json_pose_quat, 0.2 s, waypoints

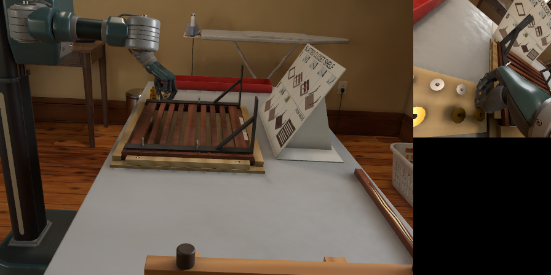R 442 108 27, 1 0 -100, 97 -26 1, 17, tips 15 30 124, 24 62 125, 7 63 125, -10 40 66, -22 39 59. Base. Camera 581 -1365 464, 2 93 -38, 100 0 5
{"arm": {"position": [0.442, 0.108, 0.027], "rotation": [0.002, 0.794, 0.608, 0.002], "gripper": 0.017, "thumb": [0.015, 0.030, 0.124], "index": [0.024, 0.062, 0.125], "middle": [0.007, 0.063, 0.125], "ring": [-0.010, 0.040, 0.066], "little": [-0.022, 0.039, 0.059]}, "base": [0.000, 0.000, 0.000]}

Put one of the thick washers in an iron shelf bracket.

{"arm": {"gripper": 0.001, "thumb": [0.016, 0.044, 0.120], "index": [0.023, 0.056, 0.123], "middle": [0.006, 0.057, 0.123], "ring": [-0.010, 0.040, 0.063], "little": [-0.021, 0.040, 0.056]}}
